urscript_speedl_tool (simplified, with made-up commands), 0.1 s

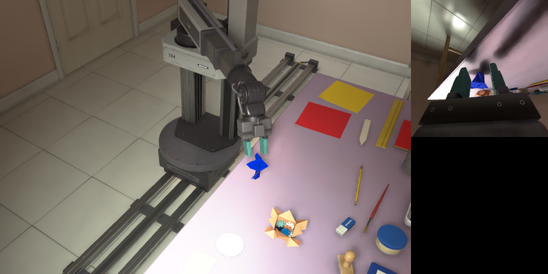R 165 847 946, 10 91 -40, 97 0 25, 40. Base. Camera 1615, 0 64 77, 100 -1 0

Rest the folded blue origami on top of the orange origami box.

speedl(in_tool([-0.034, 0.012, 0.005, 0.02, -0.10, -0.01]), a=5)
rq_move(146)
set_base([0.000, 0.000, 0.00])
